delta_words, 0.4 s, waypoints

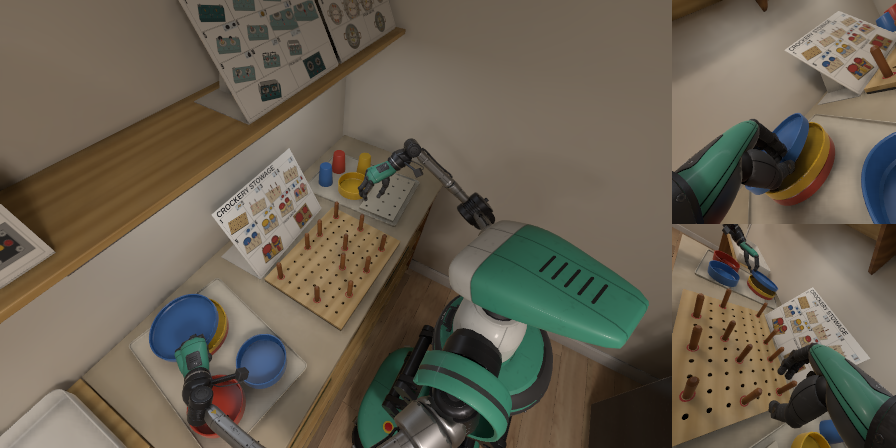R 162 811 846, -13 99 -4, -94 -14 -30, 40, tips 15 19 124, 23 74 125, 6 74 125, -10 40 66, -22 39 60. L -347 927 327, -23 87 43, 39 49 -78, 0, tips 19 -42 123, 18 -58 125, 4 -51 124, -11 -50 122, -28 -53 109. Base. Camera 1895, 3 75 66, 100 -4 0

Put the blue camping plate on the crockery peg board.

R right 0 open 1t500500500i500500500m500501500r500500501l500500500 L right 29 up 30 away 17 cw 4 tipleft 2t494468482i502522489m501507495r500504498l500500500 B500500500
